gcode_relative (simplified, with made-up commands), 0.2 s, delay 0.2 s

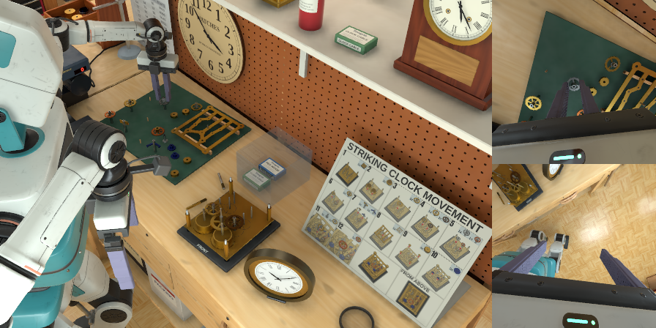R 301 -265 412, 0 0 -100, 0 -100 0, 128. L 311 650 64, 0 0 -100, 95 -30 0, 25. Base. Camera 465 -866 1199, 6 71 -70, 100 -10 -1

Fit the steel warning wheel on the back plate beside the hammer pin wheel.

T2 G91 G1 X0.0 Y0.0 Z0.0 A0.0 B0.0 C0.0 S0.2
